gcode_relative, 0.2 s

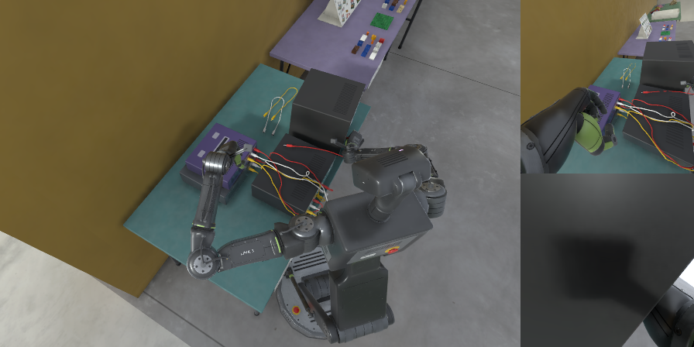R 609 -289 33, 51 -15 -85, 52 -73 44, 0, tips 13 36 105, 19 56 108, 6 45 63, -10 43 56, -22 42 51. L 380 335 419, -1 -42 -91, -100 1 0, 11, tips 18 -29 106, 17 -65 108, 6 -43 74, -10 -40 66, -21 -39 60. Base. Camera -252 436 1391, 49 -13 -86, -26 -97 0

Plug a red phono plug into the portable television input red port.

T1 G91 G1 X1.6 Y2.1 Z0.3 A0.4 B-0.6 C-2.0 S0.4
T1 M100 (thumb) 1.0 0.7 -0.1
T1 M100 (index) -0.4 -1.3 -0.2
T2 G91 G1 X-0.3 Y-0.4 Z0.2 A0.0 B0.0 C0.0 S10.7
